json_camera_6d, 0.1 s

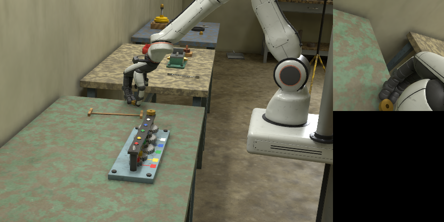R -134 -45 2009, -6 95 31, -64 -27 71, 22, tips 21 42 177, 34 84 178, 9 88 178, -14 57 93, -30 55 84. Base. Camera 628, 5 -95 -32
{"arm": {"position": [-0.134, -0.045, 2.009], "rotation": [-0.763, 0.160, -0.627, -0.644, -0.272, 0.715], "gripper": 0.022, "thumb": [0.021, 0.042, 0.177], "index": [0.034, 0.084, 0.178], "middle": [0.009, 0.088, 0.178], "ring": [-0.014, 0.057, 0.093], "little": [-0.030, 0.055, 0.084]}, "base": [0.000, 0.000, 0.000]}

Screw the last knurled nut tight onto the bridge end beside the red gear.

{"arm": {"position": [-0.134, -0.054, 2.000], "rotation": [-0.755, 0.169, -0.634, -0.654, -0.275, 0.705], "gripper": 0.005, "thumb": [0.023, 0.056, 0.173], "index": [0.033, 0.079, 0.176], "middle": [0.009, 0.079, 0.175], "ring": [-0.014, 0.057, 0.090], "little": [-0.029, 0.056, 0.081]}, "base": [0.000, 0.000, 0.000]}
